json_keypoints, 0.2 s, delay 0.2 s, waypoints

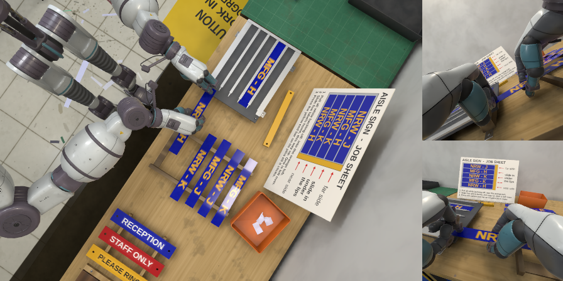R 535 91 39, 13 48 -87, 99 -5 12, 3, tips 22 41 152, 25 73 155, 9 55 86. L 521 193 64, 61 -1 -79, -79 -1 -61, 0, tips 30 -54 100, 26 -61 154, 8 -54 93. Base. Camera 670 -19 1041, -4 6 -100, 83 55 0
{"right": {"points": [518.6, 33.7, 142.8, 523.4, 91.8, 37.3, 545.9, 90.6, 40.1], "thumb": [21.7, 40.7, 152.5], "index": [24.6, 72.8, 154.5], "middle": [8.9, 54.8, 86.3]}, "left": {"points": [448.3, 194.1, 158.6, 513.5, 192.7, 57.4, 529.4, 192.9, 69.6], "thumb": [29.5, -54.4, 99.8], "index": [25.8, -60.7, 153.9], "middle": [8.2, -54.4, 93.2]}, "base": [0.0, 0.0, 0.000]}

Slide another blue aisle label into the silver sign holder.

{"right": {"points": [518.8, 34.1, 142.3, 524.9, 92.1, 36.9, 544.7, 91.0, 39.3], "thumb": [21.9, 42.0, 152.4], "index": [24.9, 70.4, 153.9], "middle": [8.8, 54.7, 87.1]}, "left": {"points": [451.8, 193.3, 155.2, 516.2, 192.2, 53.5, 532.2, 192.3, 65.5], "thumb": [30.0, -54.8, 100.1], "index": [25.8, -59.5, 153.9]}, "base": [0.0, 0.2, 0.000]}
